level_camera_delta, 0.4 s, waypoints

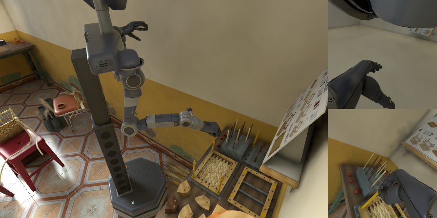R 257 811 776, 32 94 7, 95 -32 4, 0, tips 17 45 121, 16 61 127, 5 51 122, -10 40 66, -21 39 60. L -163 379 1324, 85 45 29, -53 73 42, 96, tips 15 12 123, 21 -106 124, 4 -106 125, -13 -107 122, -28 -104 102. Base. Camera 980, -3 62 79, 100 5 0

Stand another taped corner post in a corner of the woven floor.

R500500500499500500503t500491502i499500500m500498498r500500500l500500500 L500500499 B500500500
